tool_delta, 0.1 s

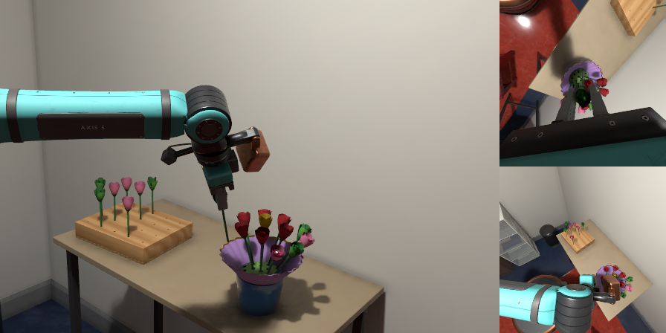R -37 421 1030, 13 90 43, -31 -37 88, 25. Base. Camera 735, 2 32 95, 100 -6 0

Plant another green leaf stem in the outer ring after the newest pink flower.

R471439505494496498497 B500500500
